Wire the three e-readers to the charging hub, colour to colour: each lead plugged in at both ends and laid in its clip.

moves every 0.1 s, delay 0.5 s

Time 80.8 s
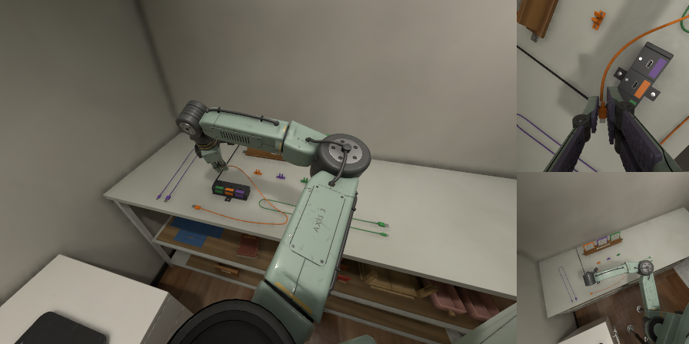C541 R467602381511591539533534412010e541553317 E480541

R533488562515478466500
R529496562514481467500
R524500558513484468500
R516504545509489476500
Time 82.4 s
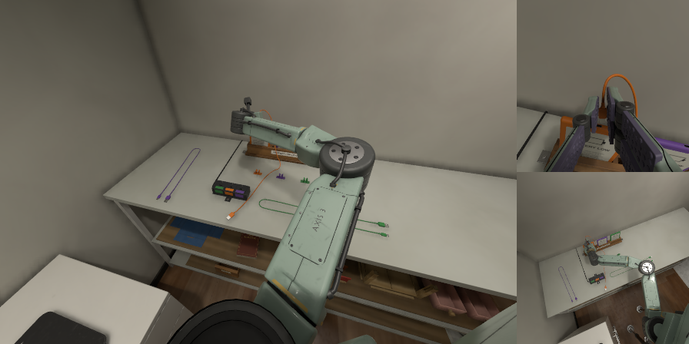C541 R502584441525534591595475483010e544555316 E480541

hold
hold
hold
hold
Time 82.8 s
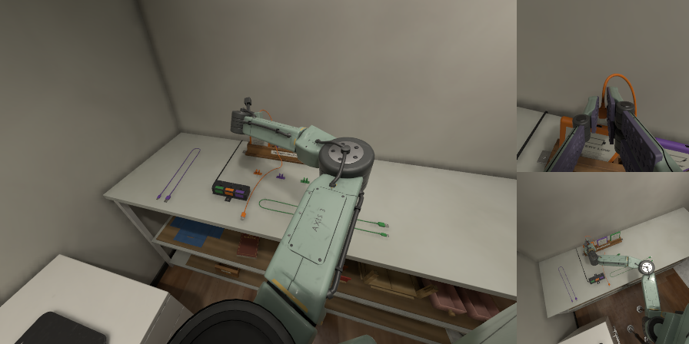C541 R502584441525534590595475483010e544555316 E480541

hold
hold
hold
hold
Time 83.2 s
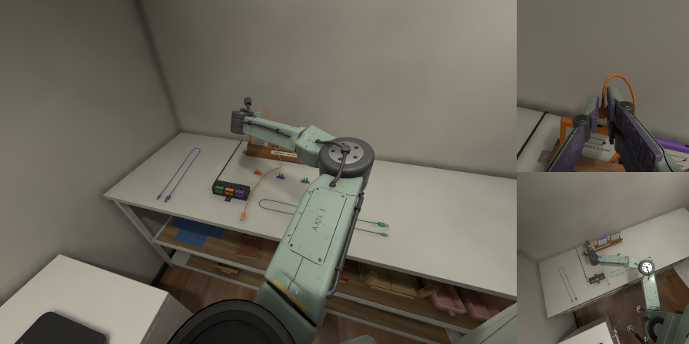C541 R502584441525534590595475483010e544555316 E480541

hold
hold
hold
hold
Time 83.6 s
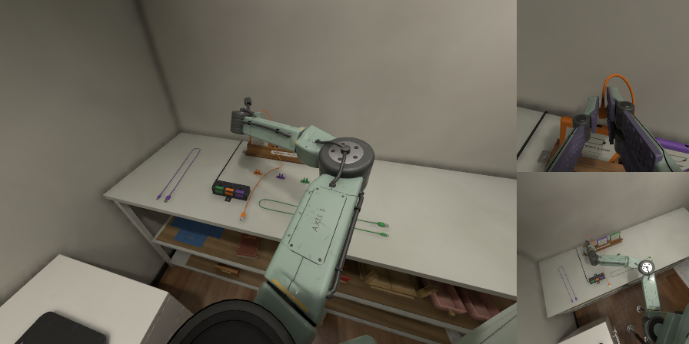C541 R502584441525534590595475483010e544555316 E480541

hold
hold
hold
hold
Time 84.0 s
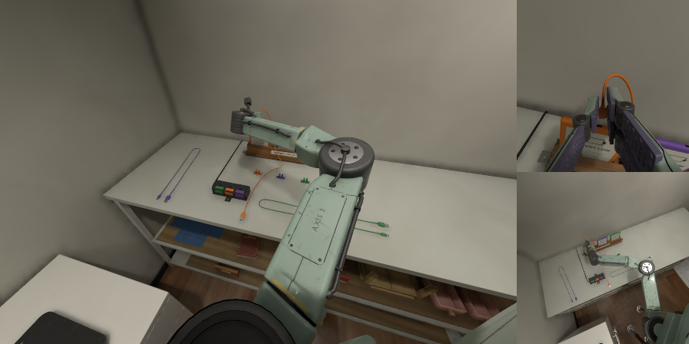C541 R502584441525534590595475483010e544555316 E480541

hold
hold
hold
hold
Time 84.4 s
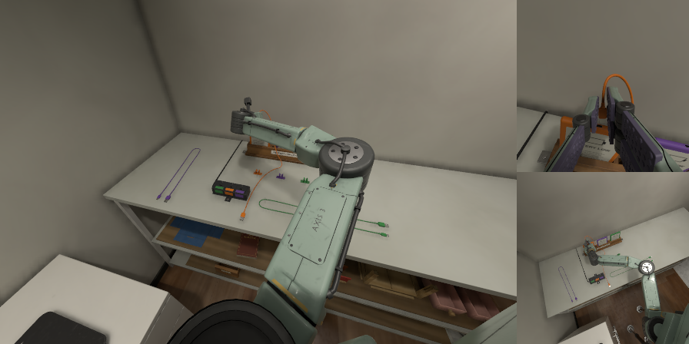C541 R502584441525534590595475483010e544555316 E480541

R500501499500500499500
R500502498
R500502498501500499500
R500502499
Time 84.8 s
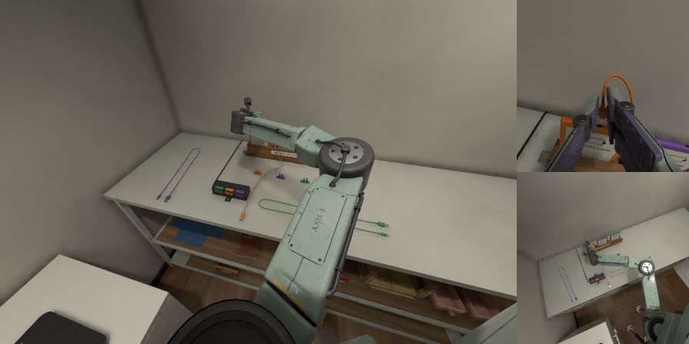C541 R502584441525534590595475483010e544555316 E480541

R500503500
R501503500
R500503500
R500503500
R498502500
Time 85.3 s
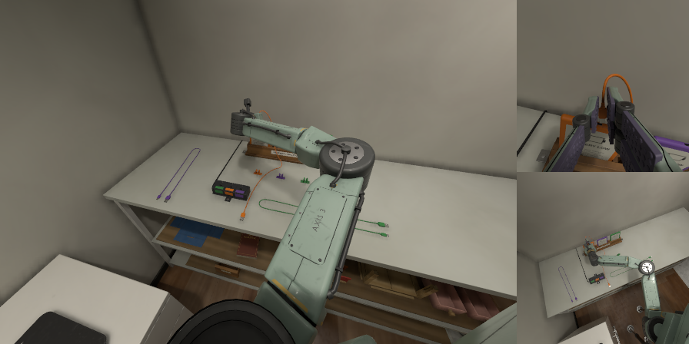C541 R502585441525533591595474483010e544556316 E480541

R498502500
R497502501
R497502501502500500500
R497503499508500500500
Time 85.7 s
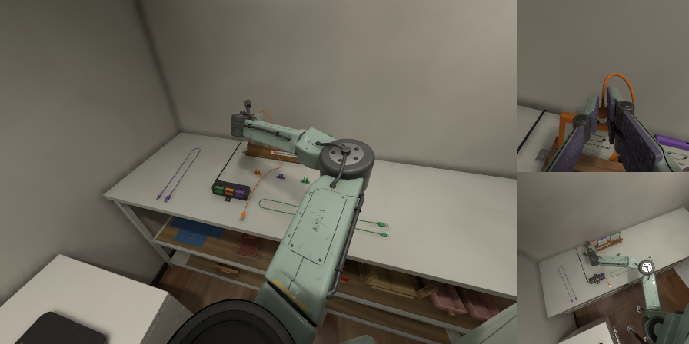C541 R502586441525533591595474483010e544556316 E480541

R499503497514501502500
R500503496517502504500
R501503496518502505500
R501504496516501507500
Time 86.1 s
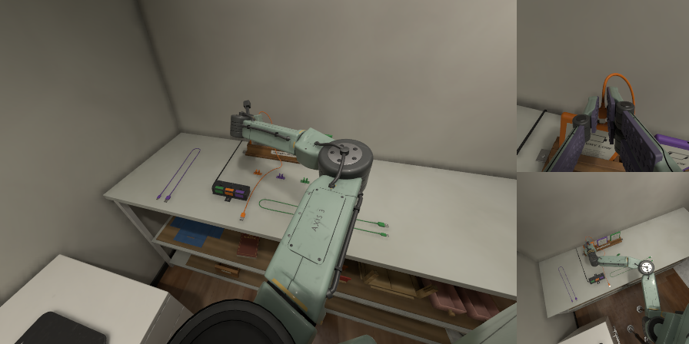C541 R501586441526533591595474483010e544557317 E480541

R501504496514500509500
R502504497510500508500
R502504499506500506500
R501504500502500504500e501505500
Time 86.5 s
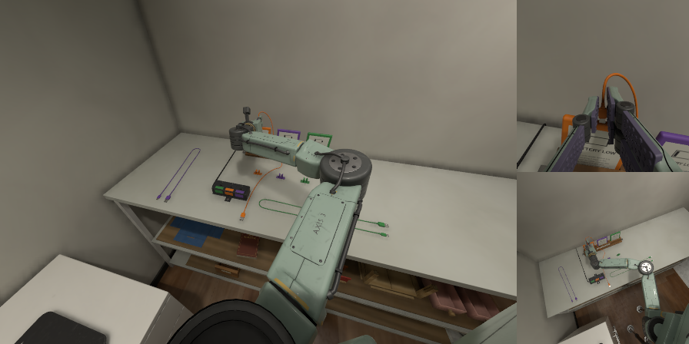C541 R501587440527515595595481476010e546562317 E480541

Re499501501
hold
hold
R501508501
